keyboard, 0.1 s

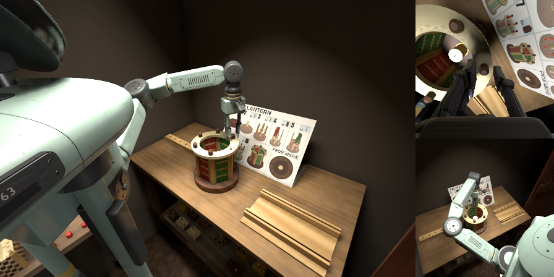R 82 402 709, 0 100 0, 95 0 31, 31. Base. Camera 631, -3 52 85, 100 7 0

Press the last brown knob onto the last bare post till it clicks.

> a6 r1 w19 k1 q1 l1 z5
